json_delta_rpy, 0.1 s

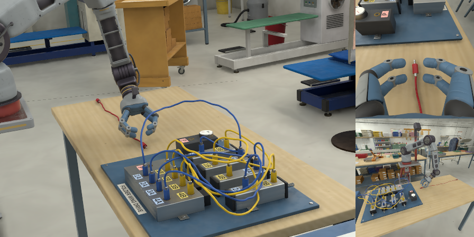R 632 85 34, -3 -74 -68, -100 4 0, 32, tips 18 -24 131, 18 24 131, -18 24 130, -18 -24 131. Base. Camera 151 -1615 661, 32 89 -31, 93 -36 -7

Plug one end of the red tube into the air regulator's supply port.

{"arm": {"position": {"x": -0.3, "y": 0.3, "z": -5.1}, "rotation": {"roll": 0.0, "pitch": 0.2, "yaw": 1.0}, "grip": 0.17, "thumb": {"thumb_x": 0.0, "thumb_y": 1.0, "thumb_z": 0.0}, "middle": {"middle_x": 0.0, "middle_y": -1.0, "middle_z": 0.0}}}
